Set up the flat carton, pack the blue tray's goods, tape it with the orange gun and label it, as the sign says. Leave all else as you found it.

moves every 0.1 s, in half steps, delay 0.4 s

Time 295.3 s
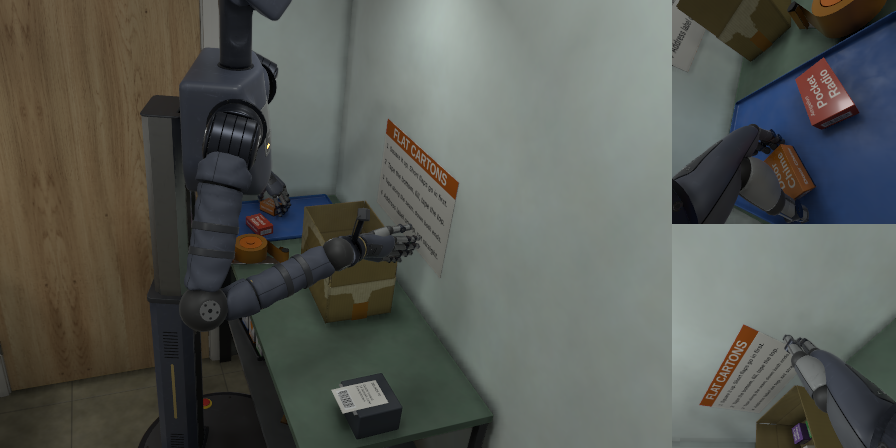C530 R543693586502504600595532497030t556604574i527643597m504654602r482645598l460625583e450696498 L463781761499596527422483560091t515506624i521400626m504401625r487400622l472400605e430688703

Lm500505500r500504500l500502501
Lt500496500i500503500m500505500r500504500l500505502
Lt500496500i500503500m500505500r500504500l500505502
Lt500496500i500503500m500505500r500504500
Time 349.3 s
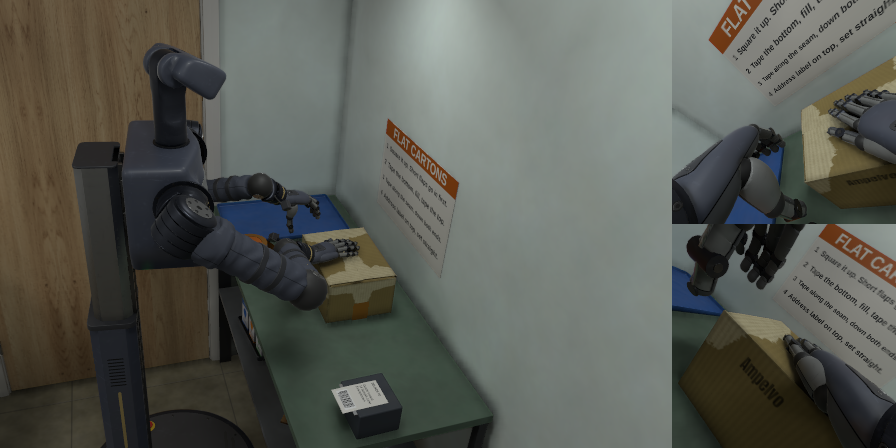C530 R517769648534590528569456557030t556604574i527644597m504654601r482645597l460623585e501715544 L493747673521596520424529442081t515501624i521406625m504405625r488404621l473406607e395731682

Rt500499501 L412538497500462500500e436490453
Rr499497503l500501498 L412536497498464500500
Rl500500499 L409534495496464499500
L405530496496464499500e436472451
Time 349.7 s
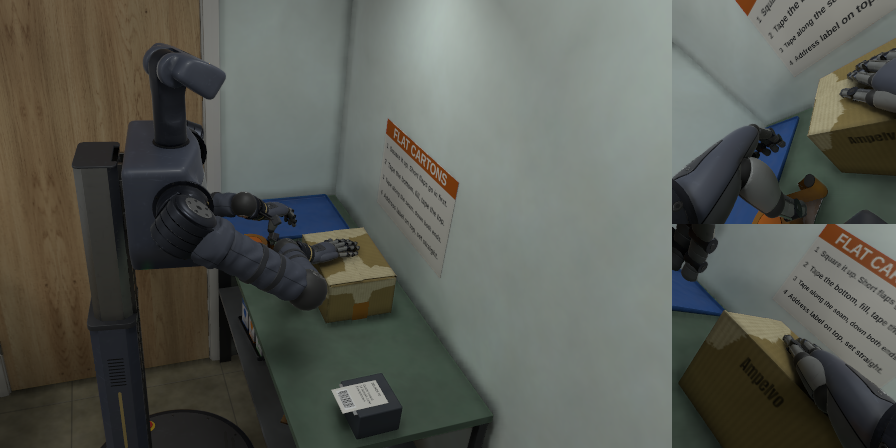C530 R517769648534590528569456557030t556604574i527644597m504654601r482645597l460623585e501715544 L476757673516595526444531423081t515501624i521406625m504405625r488404621l473406607e381734669

Rt499499502 L404528496496462501500e438468455
L404528496496462501500e440464455
Rl499502498 L402528497496464501500e442458452
Rt501499501 L402526497496464501500e445454456
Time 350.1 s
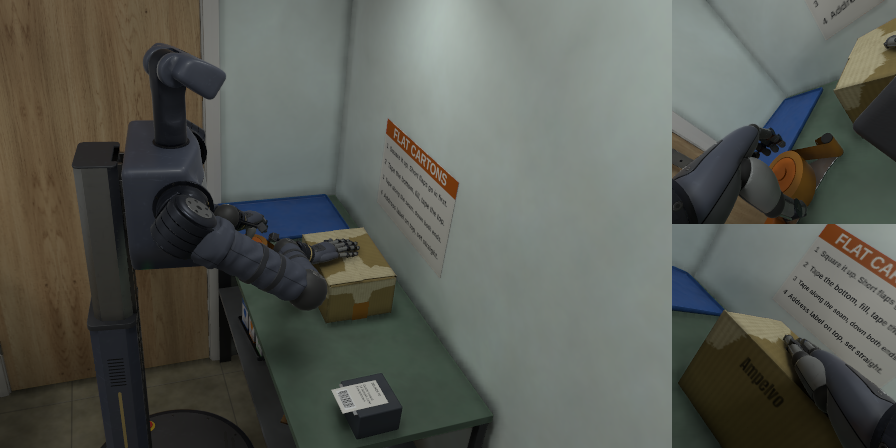C530 R517769648534590528569456557030t556604574i527644597m504654602r482645597l460622587e501715544 L456764672510596528467530410081t515501624i521406625m504405625r488404621l473406607e367731659

Rl500502497 L428518498498472500500e461464469
Rm498496504l500502496 L469508498e485484485
Rl500502497
Rr499498502l500501498 L504500501498500500500
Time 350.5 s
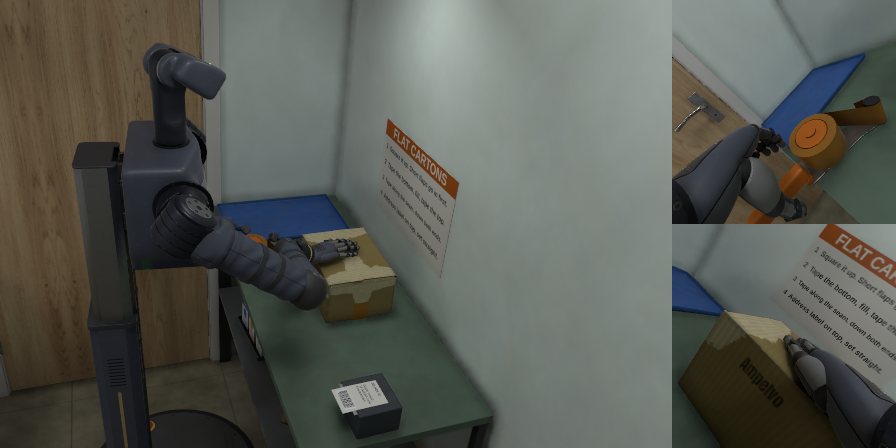C530 R517769648534590528569456557030t555604574i527643597m504654602r482645598l460622586e501715544 L434770671503596527493527404081t515501624i521406625m504405625r488404621l473406607e353722649

Rm498495504
Rt501499501l500500499
Ri498497503r499498503 Lt500499500i500502500m500501500r500502500l500501500
Rm498497504 L503522506t500491500i500511500m500509500r500510500l500510502
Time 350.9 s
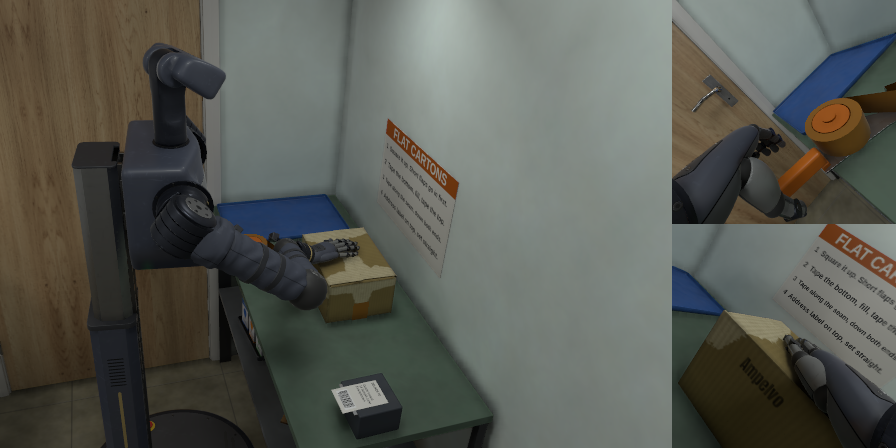C530 R517769648534590528569456557030t555604574i527644597m504654602r482645597l460623586e501715544 L427771671501596526502526404081t515501624i521406625m504405625r488404621l473406607e348717645

Rt502499502l499501498 L505554513t500488500i500513500m500512500r500513500l500512502
Rl499502497 L504574520t500488500i500513500m500512500r500513500l499503500
Rt499500502m498495505r499499501 L502574520t500490500i500506500m500505500r500505500e516518509
Rt499499501 L502566520t500497500i500504500m500505500r500504500l499500499e516516511
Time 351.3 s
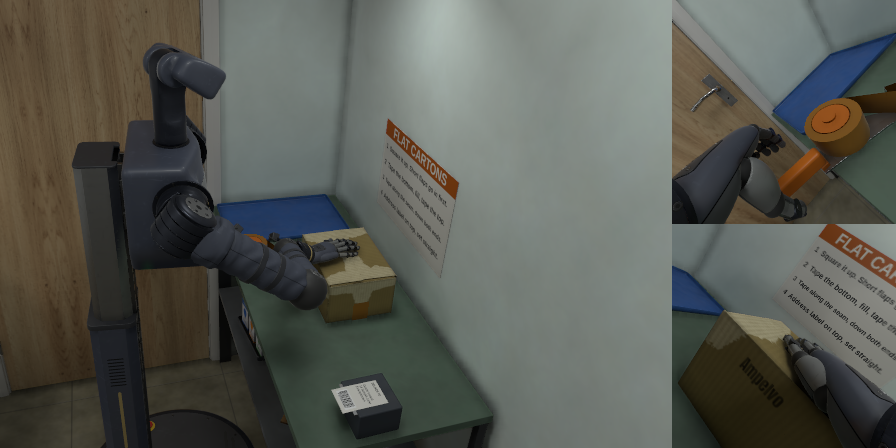C530 R517769648534590528569456557029t556604574i527643597m504653601r482645597l461622587e501715544 L427771671501597526502526403080t515501624i521407625m504406625r488405621l473408608e348717645

Rt500499501l499502497 L504554520t500497500m500504500l500504500e516514509
Rt497500502m498495506l499502496 L501542518t500498500i500502500m500502500e512510508
Rt493502502r499498502l499502496 L501530516t500489499i500506500m500503499
Rt498500502l499503495 L500516510t500497500i500502500m500502500
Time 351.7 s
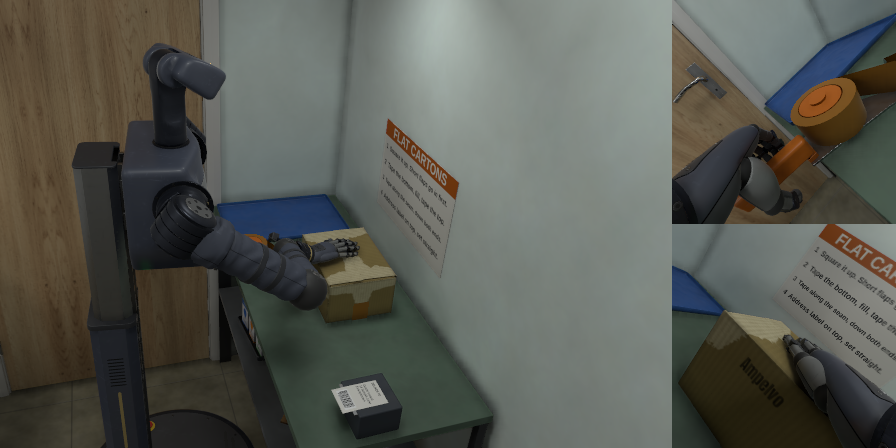C530 R517769648534590528569456557029t556604574i527643597m504653602r482645597l460622587e501715544 L427786675501597526502526403053t515487625i521420625m504418625r488419621l472415609e350720645

Rt500499501l499503494 L503506504t500501500i500498500m500501500
Rt501499502l500502497 Lm500499500
Rt501498502 Lm500499500
Rt502499501i499497504
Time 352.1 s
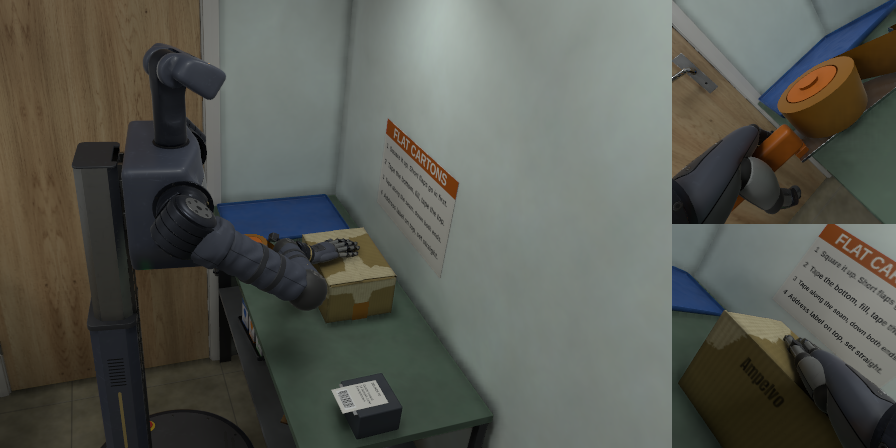C530 R517769648534590528569456557029t554604575i526643597m504654602r482645597l460622586e501715544 L427795678501597526502526403043t515481624i521425625m504422625r488421621l472419609e353723647

Rt503498501m499495506l500501499
Rt502499501 Lt498510500i500508500m500508500r500509500l500507500
Rt503498501m499495505 Lt497516501i502506501m499506502r497506502l499512501
Rt501499501i499497503m499496504l500502498 Li502513498m500512497r498512497l499512500
